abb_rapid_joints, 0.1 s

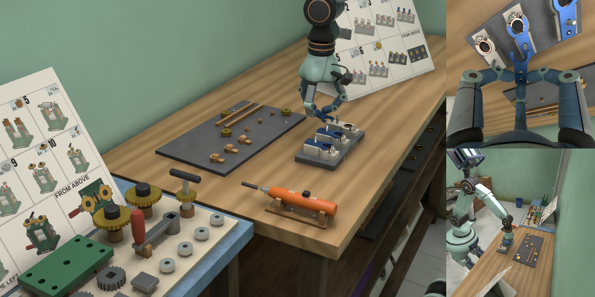R joints -3 18 112 -2 39 -28, 431 18 70, 2 -2 -100, 84 54 0, 19, tips 0 -19 133, 16 10 133, -12 7 131. Torso joints 225. Base. Camera -14 1125 584, 48 -75 -46, -85 -53 -2
MoveAbsJ [-2.9,18.4,111.6,-2.5,39.3,-27.6], vmax, fine, tool0;
g_MoveTo 18.5;
Set_thumb [0.0,-18.9,132.8];
Set_index [15.9,10.2,132.8];
Set_middle [-12.1,7.2,131.2];
Set_torso [225.5];
Set_base [0.0,0.0,0.0];

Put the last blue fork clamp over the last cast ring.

MoveAbsJ [0.6,16.2,116.3,-2.1,36.6,-51.8], vmax, fine, tool0;
g_MoveTo 4.1;
Set_thumb [0.0,-13.9,129.7];
Set_index [10.7,4.3,128.7];
Set_middle [-9.4,6.2,129.4];
Set_base [0.0,0.1,0.0];
